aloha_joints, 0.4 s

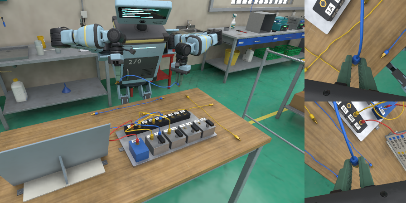R joints 143 53 -99 117 -88 88 -6, 489 -246 266, 37 -5 -93, 87 -34 36, 14. L joints 134 38 -102 116 -79 80 18, 442 136 168, 7 -5 -100, -84 -54 -3, 14. Torso joints 431. Base. Camera 1397 -419 696, -79 32 -52, 35 94 4
[2.337, 0.666, -1.789, 2.023, -1.383, 1.391, 0.319, 0.13, 2.504, 0.917, -1.726, 2.047, -1.540, 1.541, -0.105, 0.13, 0.431, 0.000, 0.000, 0.000]

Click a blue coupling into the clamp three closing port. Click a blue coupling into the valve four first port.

[2.301, 0.615, -1.747, 1.874, -1.405, 1.336, 0.248, 0.00, 2.467, 0.874, -1.697, 1.976, -1.558, 1.460, 0.014, 0.00, 0.431, 0.000, 0.000, 0.000]
